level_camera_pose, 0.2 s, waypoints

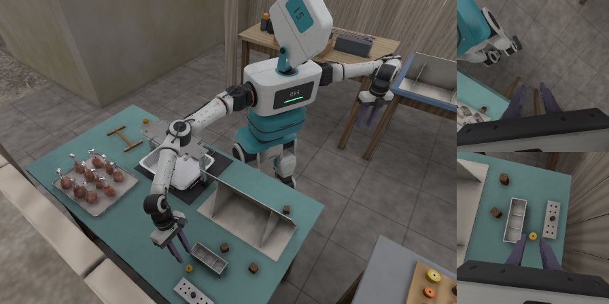R -172 987 457, 27 94 -22, -57 -3 -82, 35. L 613 791 981, 0 100 0, 99 0 13, 38. Base. Camera 1091, 0 70 71, 100 1 0
R457747364527594478443497418035 L653698495500600500599500513038 B500500500

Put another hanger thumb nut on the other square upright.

R457757363528593475436499423035
